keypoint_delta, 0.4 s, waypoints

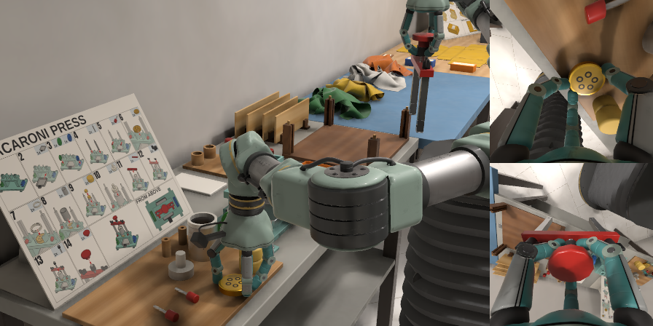R 417 283 1435, 0 100 0, -60 0 -80, 20, tips 0 -19 146, 16 8 145, -16 8 145. L 3 595 922, 0 100 0, -87 0 49, 40, tips 0 59 148, 9 -5 146, -14 -5 146. Base. Camera 620, 0 37 93, 100 0 0

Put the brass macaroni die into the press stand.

R500498500508499511491499488t501538472i461472459m536475465 L500497501512499492486499507t500487498i503499501m507499501 B500500500
